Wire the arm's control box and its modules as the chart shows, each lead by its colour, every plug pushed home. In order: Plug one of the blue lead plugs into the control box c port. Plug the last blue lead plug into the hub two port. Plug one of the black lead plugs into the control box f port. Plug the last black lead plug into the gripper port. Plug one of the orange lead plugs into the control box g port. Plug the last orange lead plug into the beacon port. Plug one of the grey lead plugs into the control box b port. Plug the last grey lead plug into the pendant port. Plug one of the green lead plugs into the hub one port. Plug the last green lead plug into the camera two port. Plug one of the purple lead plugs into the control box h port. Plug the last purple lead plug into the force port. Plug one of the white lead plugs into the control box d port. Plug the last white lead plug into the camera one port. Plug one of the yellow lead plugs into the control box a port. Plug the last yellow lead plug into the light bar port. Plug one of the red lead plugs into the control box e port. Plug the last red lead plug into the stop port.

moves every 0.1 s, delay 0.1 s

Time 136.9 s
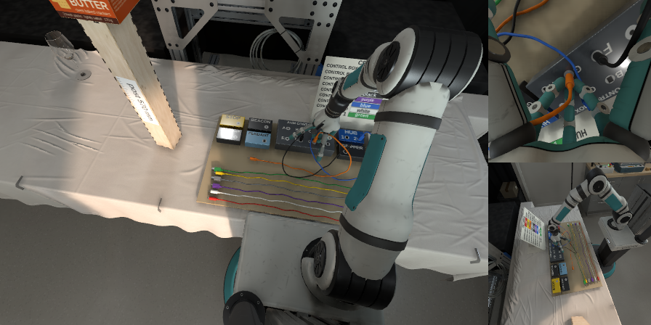C563 R574696381490599494516508598081t500382627i612464629m507508648r490513647l491492648e564559318

R500507498
hold
hold
hold
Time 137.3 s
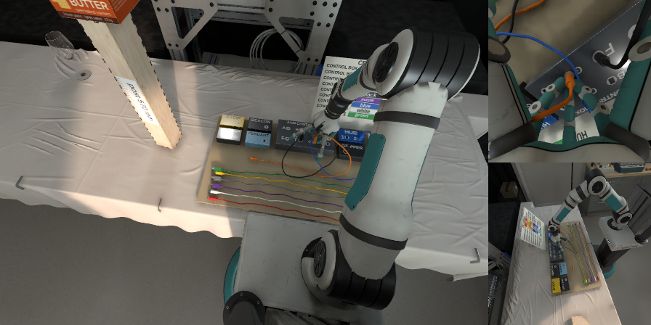C563 R575698381490599494516508598080t500382627i612464629m505507647r490513647l492493647e564559319

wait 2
Rm504505501r496506500l494498501
R499502498500500500500
Rm504505501r491512505l494498501
Rm504505500r491512505l494498500
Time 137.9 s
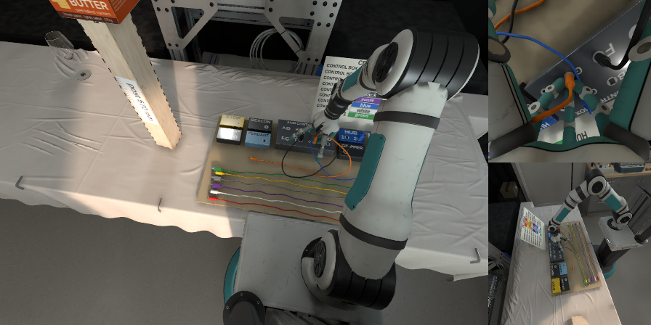C563 R574698381490599494516507598084t500382627i612464629m507510647r488516646l489492647e564559319

Rm504505500r491513504l493499500
Rm504506500r491513504l495500500
Rr492513504
Rr492513503
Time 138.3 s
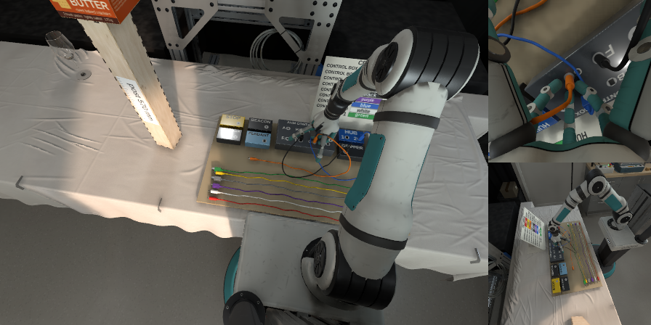C562 R574698381490599494516507598094t500382627i612464629m510514646r483523649l482490648e564559319

Rr492514503
hold
Rr492514503
Rr492513503
R501501500500500500500r491513503
R499495498501500498500r491513503
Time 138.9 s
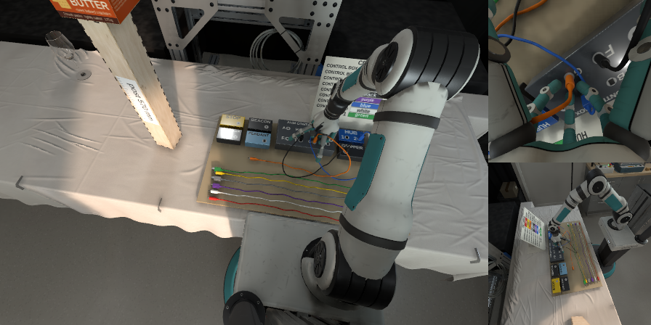C562 R574698381491599495516507598098t500382627i612464629m512516646r481527650l481491648e564559319

R497488496503499495500r491513503
R496484495504499494500r490513501
R496485495504500494500r490513500l499501499
R498491496m501502500r490513499l499502499
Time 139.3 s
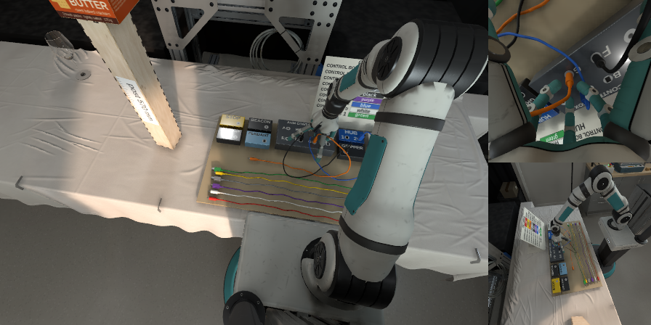C563 R573693379498600499516501599111t500382627i612464629m512517646r469543653l481491648e561555315

Rr490513499l498502499
Rr491512498
Rr492511497
Rr494509497
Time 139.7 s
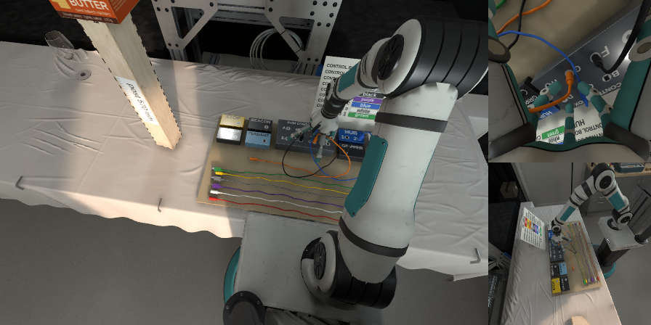C563 R573692379500600500516500599126t500382627i612464629m513518646r458558652l479493647e560552313

Rr494508496
R501499499r495507497
hold
R501499499
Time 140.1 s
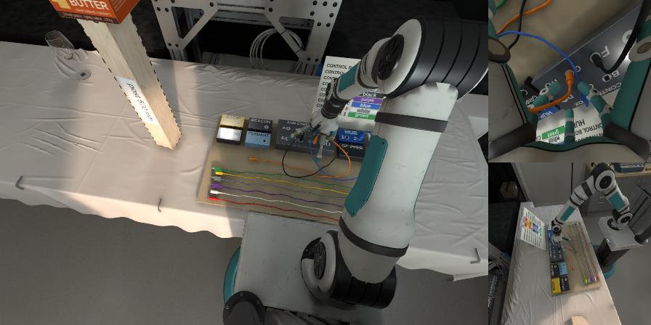C563 R573692379500600500516500599134t500382627i612464629m513518646r451568648l479493647e560553313

R501499499
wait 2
Rm496495500l506502500
hold
Rm496495500l506502500
Rm496495500l506502500
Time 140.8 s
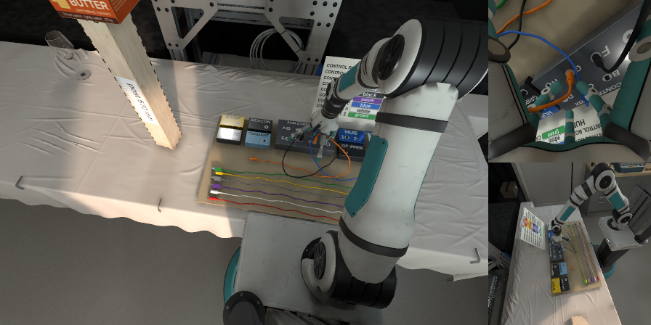C563 R573692379500600500516500599132t500382627i612464629m511515647r450569647l482494647e560553313

Rm496494500l506502500
Rl506502500
Rm497495500l505502500
hold
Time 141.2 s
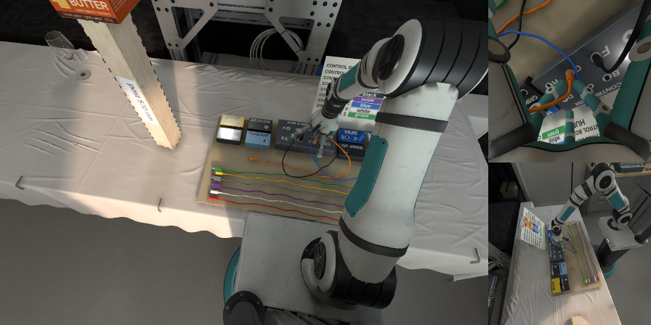C563 R573692379500600500516500599128t500382627i612464629m507510647r450569647l489496647e560553313

Rm497495499l505502499
Rm495493497l506503497
Rm494492495l508504495
Rm494493495
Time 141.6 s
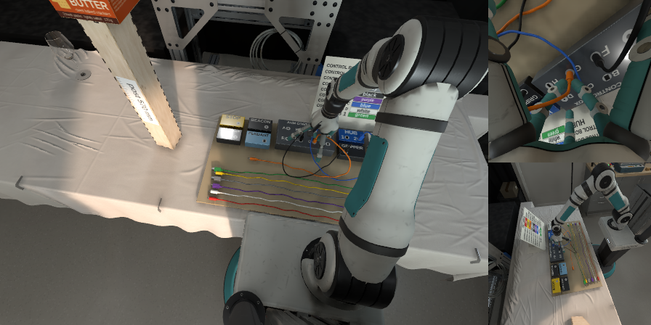C563 R573692379500600500516500599126t500382627i612464629m506507648r450569647l491496648e560552313

Rm495496496l507505495
Rm496498497l508506495
R501501499
R501503499
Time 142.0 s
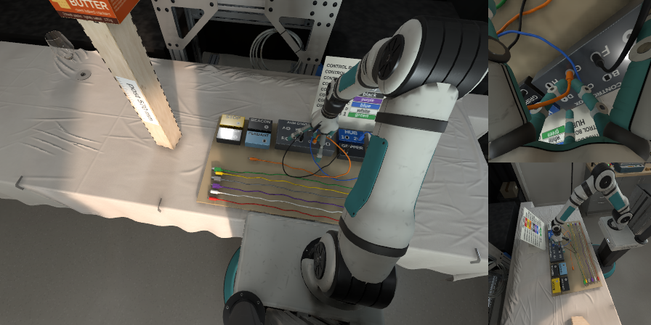C563 R573692379500600500516500599126t500382627i612464629m506508648r450569647l491497648e560553313

R501505499
R501507499
R501508499m497498499l500501500
R501508500m495497498l501501499
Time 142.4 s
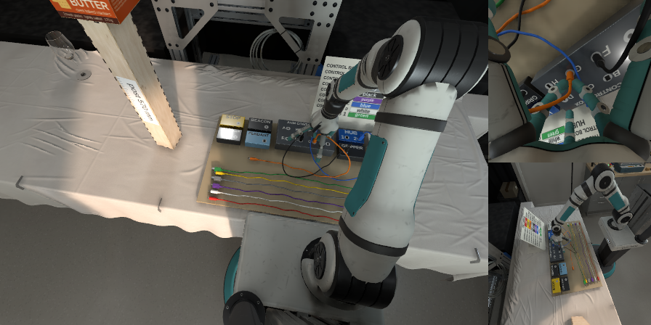C562 R573693380500600500516500599127t500382627i612464629m507508648r450569647l492497647e561554314

R501507499m493496497
R501507499m491495496l502503498
R502507498m490496496l503504498
Rm489496496l504506498
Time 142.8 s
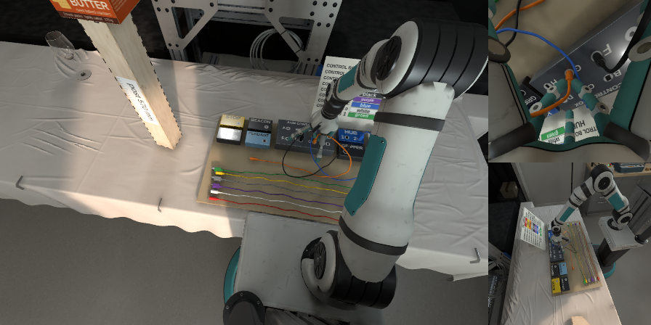C562 R574694381500600500516500599125t500382627i612464629m506506647r450569647l491495647e561554315

R501504497
R500502497
R500502497
hold
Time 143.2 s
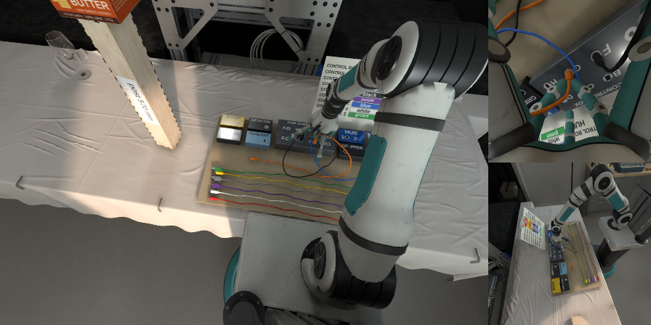C562 R573693380500600500516500599125t500382627i612464629m505507648r450569647l490496648e561554314

hold
Rm504505501l494498501
hold
Rm504505501
Rm503506501l494498500
